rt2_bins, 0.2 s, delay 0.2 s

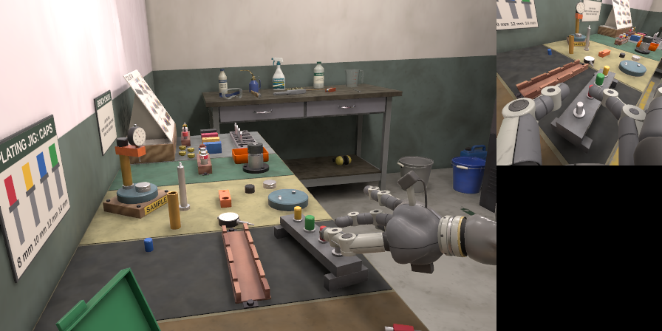R 476 -28 103, 69 -69 -22, -70 -71 2, 31, tips 0 -28 175, 30 122 159, 0 26 178, -30 121 160. Camera 687 592 425, -7 -95 -30, -100 9 -4

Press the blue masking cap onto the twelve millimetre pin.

0 161 115 136 137 137 109 203 128 128 128 128 127 129 128 128 128 128 128 128
